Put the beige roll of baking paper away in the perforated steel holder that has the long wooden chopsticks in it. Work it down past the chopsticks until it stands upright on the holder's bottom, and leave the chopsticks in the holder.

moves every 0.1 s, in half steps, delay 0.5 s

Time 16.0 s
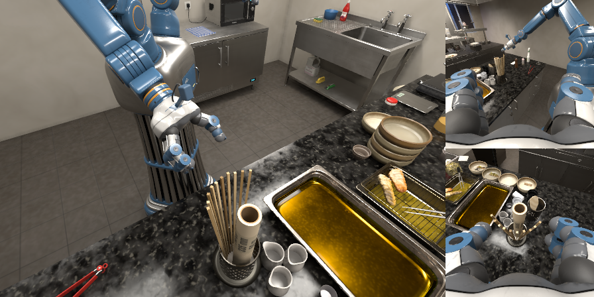C544 R495574330565557450439500421081t500447616i515551618m485551618e412498398 L522538506465508407406496534115t500572616i515429617m485429617e485481571

hold
hold
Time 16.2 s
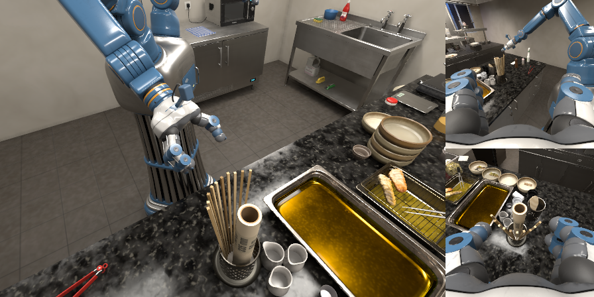C544 R495574330565557450439500421081t500447616i515551618m485551618e412498398 L522538506465508407406496534115t500572616i515429617m485429617e485481571

done
